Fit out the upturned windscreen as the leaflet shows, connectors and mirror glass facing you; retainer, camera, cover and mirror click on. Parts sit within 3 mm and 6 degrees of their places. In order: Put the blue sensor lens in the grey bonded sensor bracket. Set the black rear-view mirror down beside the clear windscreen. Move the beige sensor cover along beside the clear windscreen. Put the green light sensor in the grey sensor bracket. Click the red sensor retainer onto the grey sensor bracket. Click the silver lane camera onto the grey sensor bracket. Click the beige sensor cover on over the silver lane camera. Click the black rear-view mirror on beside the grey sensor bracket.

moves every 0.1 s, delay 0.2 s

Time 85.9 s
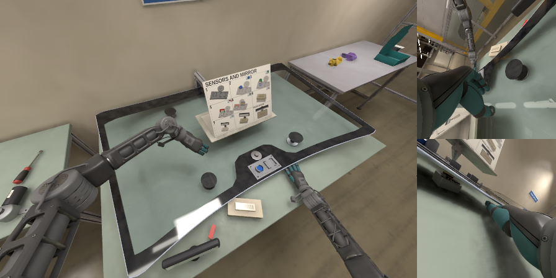C553 R626712335503589545504455589027t555604574i527640601m504653603r482645597e609633218 L488656347524591535418500557039t515480624i522426625m504426625r487425622e406598276

R502502515504500499500
R501505509503500499500m501501498
R500507504m500502498
R500506500m500501499
Rm500499501r500499501
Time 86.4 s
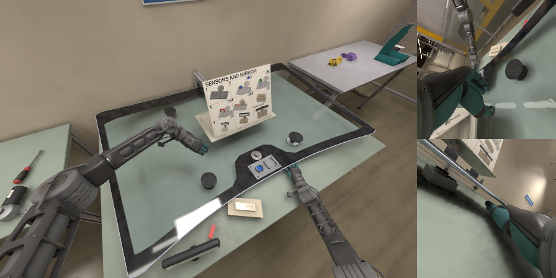C553 R626714342503586551504449586028t555604574i527640601m505653602r482645597e602635227 L488655347524591535418500557039t515480624i522426625m504426625r487425622e406598276

R500501499m500499501r500499501
Rr500499500
R500501498i500503496m500499501r500500499
R501499492497500500500r500499500
R502496486494500501500m499498502r500499501
